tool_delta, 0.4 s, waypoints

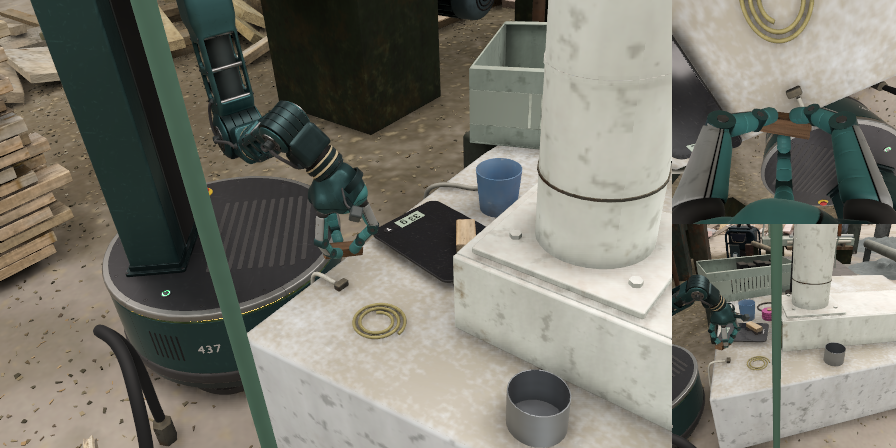R -66 657 914, -1 100 -1, -98 -1 18, 27, tips 0 -17 148, 14 8 148, -28 16 153. Camera 1033, -7 55 83, 99 12 0

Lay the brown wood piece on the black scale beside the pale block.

R453433492502499439485t500503498i492496496m521488491
